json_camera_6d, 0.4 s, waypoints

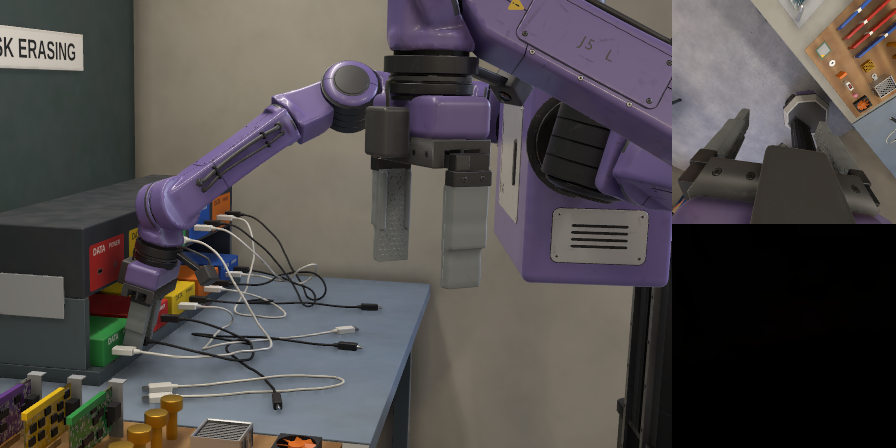R -297 171 1349, -26 94 21, 19 -16 97, 23. L 67 26 687, -2 99 16, -42 -15 89, 94. Base. Camera 1292, 2 -99 -16
{"right": {"position": [-0.297, 0.171, 1.349], "rotation": [-0.948, -0.287, 0.137, 0.189, -0.160, 0.969], "gripper": 0.023}, "left": {"position": [0.067, 0.026, 0.687], "rotation": [-0.907, 0.047, -0.419, -0.421, -0.153, 0.894], "gripper": 0.094}, "base": [0.000, 0.000, 0.000]}

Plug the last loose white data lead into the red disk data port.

{"right": {"position": [-0.296, 0.170, 1.348], "rotation": [-0.947, -0.289, 0.137, 0.188, -0.159, 0.969], "gripper": 0.023}, "left": {"position": [0.069, 0.025, 0.687], "rotation": [-0.907, 0.045, -0.419, -0.421, -0.154, 0.894], "gripper": 0.094}, "base": [0.000, 0.000, 0.000]}
